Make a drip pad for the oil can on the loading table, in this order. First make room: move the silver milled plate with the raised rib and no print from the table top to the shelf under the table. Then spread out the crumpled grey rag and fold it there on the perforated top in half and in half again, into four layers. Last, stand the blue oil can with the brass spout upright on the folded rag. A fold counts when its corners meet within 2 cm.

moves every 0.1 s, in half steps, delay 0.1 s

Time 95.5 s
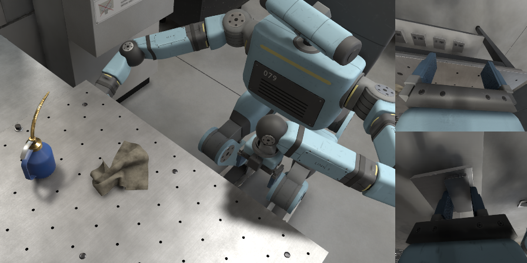C549 R416851492501600500563500578038e463766573 L564735416500600500577500436094e657712388

R485498490
R497498497
hold
hold
hold
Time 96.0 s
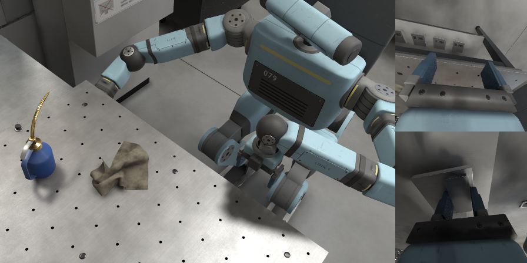C549 R413852490500600500563500578038e464767567 L564735416500600500577500436094e658712388

R499500499
R499504499
R500506500
R500506500
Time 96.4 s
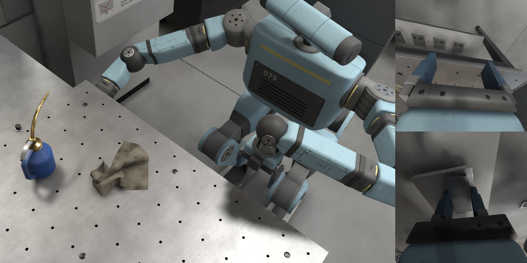C549 R413853490500600500563500578038e465768567 L564735416500600500577500436094e658712388

R500506500
R500506500
R501506499
R501506499
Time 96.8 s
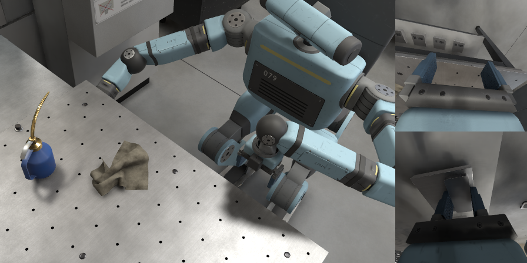C549 R413855490500600500563500578038e465769566 L564735416500600500577500436094e658712388

R500508500
R500508500
R500496500
hold
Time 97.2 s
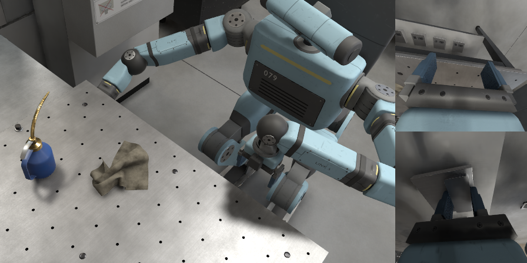C549 R413856490500600500563500578038e466770565 L564735416500600500577500436094e658712388

hold
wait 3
R500498500500500500522
hold
hold
